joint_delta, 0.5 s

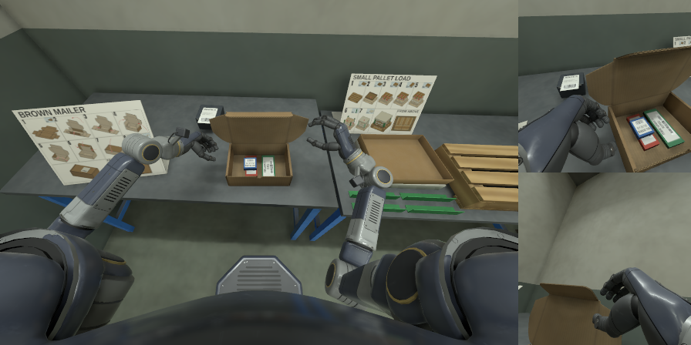R joints 33 9 -8 93 105 -65 -61, 517 -173 243, 52 80 -29, 49 0 87, 34, tips 15 23 124, 21 72 125, 4 71 125, -13 72 122, -27 75 109. L joints 72 55 -87 104 63 -52 40, 507 169 150, 2 -57 -82, -100 -3 0, 33, tips 15 -23 124, 21 -71 125, 4 -71 126, -13 -71 122, -28 -73 109. Torso joints 580. Base. Head 0 57. Camera 102 1 648, 54 0 -84, 0 -100 0

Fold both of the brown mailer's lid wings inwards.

R547564498530283479792499t500499501i500500500m500501500r500501500l500499500 L519531545446609492421501t500501500i500500500m500500500r499499500l500500500 B500500500
